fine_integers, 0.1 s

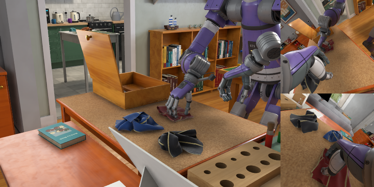R 501 0 802, 0 0 -100, 100 -6 0, 44, tips 15 18 124, 21 76 126, 4 76 125, -13 77 121. L 457 230 923, 0 0 -100, -18 98 0, 31, tips 15 -24 125, 21 -70 125, 4 -70 125, -13 -70 122. Base. Camera 1264 825 1239, -53 -79 -30, -83 56 -1
50121,28,80161,22885,21519,55,4378,1508,1760,12399,2116,7641,12562,399,7636,12540,-1255,7696,12149,45666,23043,92347,2840,-31266,-67,3145,1503,-2352,12455,2109,-6982,12548,408,-7011,12550,-1257,-7024,12156,0,0,0

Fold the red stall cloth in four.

50129,82,79773,22887,21523,72,4359,1505,1763,12394,2118,7639,12564,406,7679,12556,-1250,7720,12136,45666,23036,92345,2838,-31266,-68,3153,1498,-2363,12457,2107,-7001,12551,410,-7029,12556,-1254,-7030,12153,-1,-1,0
